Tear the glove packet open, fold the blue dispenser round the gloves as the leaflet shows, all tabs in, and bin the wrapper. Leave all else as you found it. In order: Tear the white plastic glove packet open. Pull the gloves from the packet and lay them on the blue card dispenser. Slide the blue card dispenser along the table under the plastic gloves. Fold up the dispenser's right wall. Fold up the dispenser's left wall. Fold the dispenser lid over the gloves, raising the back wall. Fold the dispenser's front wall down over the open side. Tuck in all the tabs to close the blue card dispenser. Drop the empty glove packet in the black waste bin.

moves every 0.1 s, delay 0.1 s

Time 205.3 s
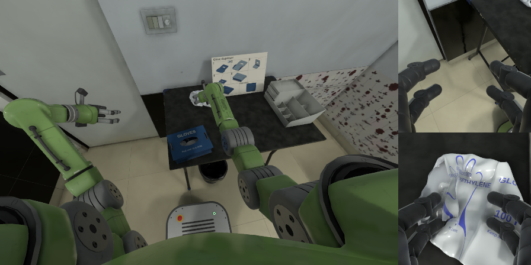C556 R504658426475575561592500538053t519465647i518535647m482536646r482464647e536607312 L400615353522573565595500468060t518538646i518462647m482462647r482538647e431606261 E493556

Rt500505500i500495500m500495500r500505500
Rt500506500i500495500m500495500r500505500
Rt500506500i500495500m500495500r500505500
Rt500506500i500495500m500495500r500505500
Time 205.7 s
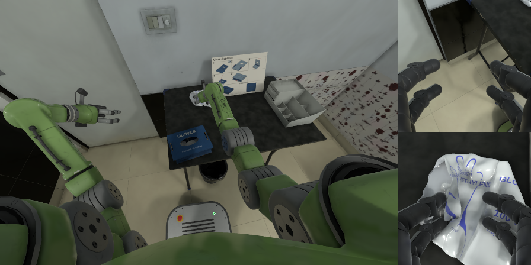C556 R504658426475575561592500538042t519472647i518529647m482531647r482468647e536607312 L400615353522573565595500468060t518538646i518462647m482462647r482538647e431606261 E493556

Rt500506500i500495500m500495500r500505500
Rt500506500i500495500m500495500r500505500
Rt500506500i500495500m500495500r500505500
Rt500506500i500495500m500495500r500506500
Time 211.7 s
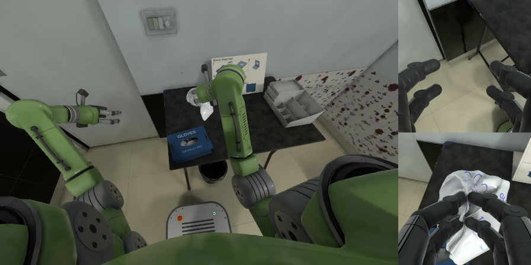C556 R502601365470570564590500543000t519497648i518511648m482507648r482492648e542607270 L400616353522573564595500468060t518538646i518462647m482462647r482538647e432605261 E493556

R497500451500498500500
R499499470
R500499489
Rt500525484i500464479m500466478r500535478
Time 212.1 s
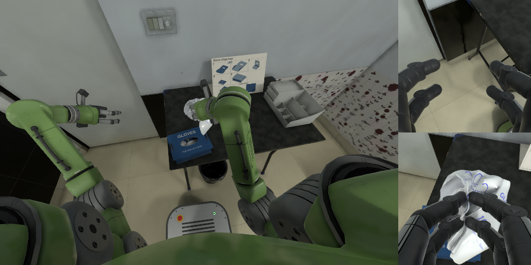C556 R501600347468569565590499545000t519497648i518511648m482507648r482492648e546611258 L400616353522573565595500468060t518538646i518462647m482462647r482538647e432606261 E493556

Rt500519489i500473486m500474485r500526485
Rt500515492i500479490m500480490r500520490
hold
R501499498
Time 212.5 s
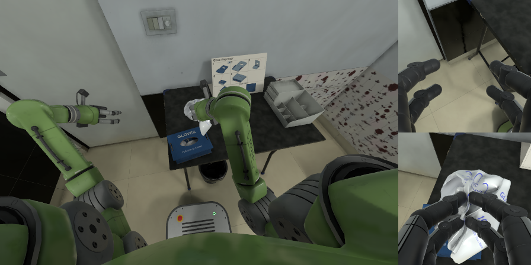C556 R501601346468570564589500545000t519496648i518511648m482507648r482492648e546611257 L400616353522573564595500468060t518538646i518462647m482462647r482538647e432605261 E493556

R501499497
R501499498
hold
hold
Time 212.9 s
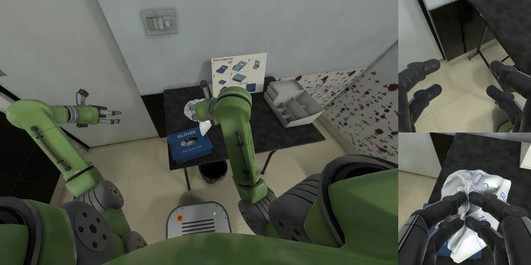C556 R501600346468570564589500545000t519496648i518511648m482507648r482492648e546611257 L400616353522573564595500468060t518538646i518462647m482462647r482538647e432606261 E493556

hold
B497498502
B489494507
B478489514
R503497495501500501500 B468484520
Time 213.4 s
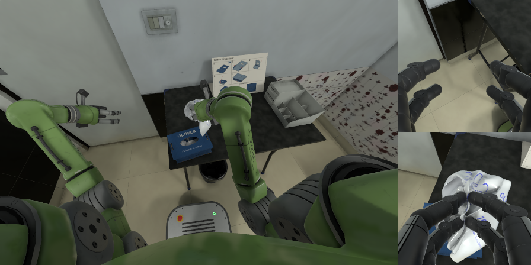C557 R501601345468570564589500545000t519496648i518511648m482507648r482492648e547611256 L401616352522573564595500468060t518538646i518462647m482462647r482538647e433605260 E493556

B460480526
B453476530
B448473533
B444470536
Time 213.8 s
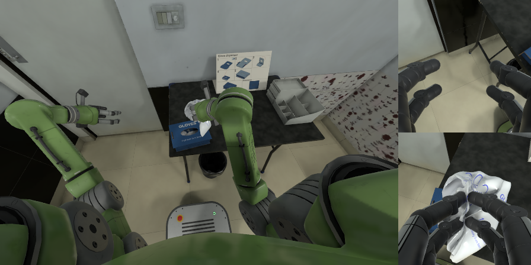C556 R501600345468570564589500545000t519496648i518511648m482507648r482492648e546611257 L401615352522573565595500468060t518538646i518462647m482462647r482538647e432605261 E493556

B443469537
B444470536
B446472535
B450474533
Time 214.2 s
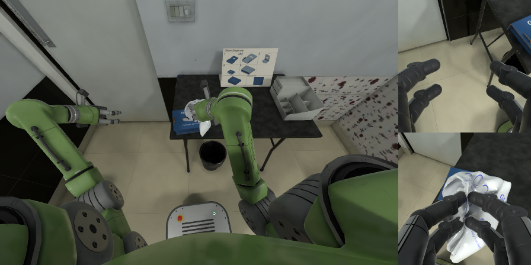C556 R501600346468570564589500545000t519496648i518511648m482507648r482492648e546611258 L400615353522573565595500468060t518538646i518462647m482462647r482538647e432606261 E493556

B456477529
B463481524
B471485518
B481490512
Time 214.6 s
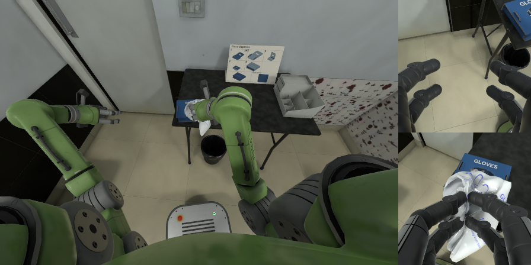C556 R501600346468569564589500545000t519496648i518511648m482507648r482492648e545611258 L400615353522573565595500468060t518538646i518462647m482462647r482538647e431606262 E493556

B492496505
hold
hold
hold
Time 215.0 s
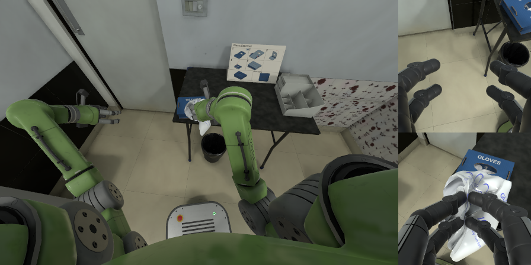C556 R501600346468570564589500545000t519496648i518511648m482507648r482492648e546611258 L400616353522573565595500468060t518538646i518462647m482462647r482538647e431606261 E493556

hold
hold
hold
hold
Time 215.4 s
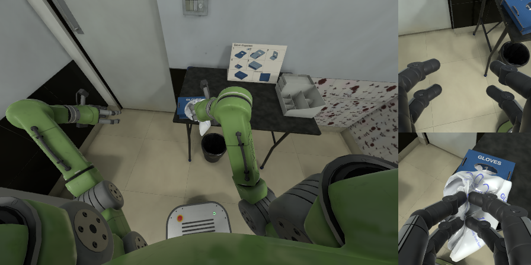C556 R501600346468570564589500545000t519496648i518511648m482507648r482492648e546611257 L400616353522573565595500468060t518538646i518462647m482462647r482538647e432606261 E493556

hold
hold
hold
hold
